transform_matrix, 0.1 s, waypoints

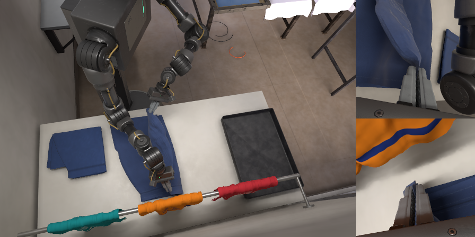R 487 -575 915, 53 -42 -74, -83 -44 -34, 4. L 280 -242 999, -20 -64 -74, -74 -40 55, 3. Base. Camera 497 -719 2089, -6 40 -91, 95 30 7
right matrix: 0.186 -0.830 0.526 0.487 -0.791 -0.444 -0.421 -0.575 0.583 -0.338 -0.739 0.915; gripper: 0.004
left matrix: 0.643 -0.738 -0.204 0.280 -0.657 -0.396 -0.642 -0.242 0.393 0.547 -0.739 0.999; gripper: 0.003
base: 0.000 0.000 0.000

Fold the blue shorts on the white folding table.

right matrix: 0.223 -0.806 0.549 0.511 -0.784 -0.483 -0.391 -0.551 0.580 -0.343 -0.739 0.915; gripper: 0.002
left matrix: 0.671 -0.721 -0.174 0.291 -0.628 -0.429 -0.649 -0.231 0.393 0.545 -0.741 0.999
base: 0.000 0.000 -0.046
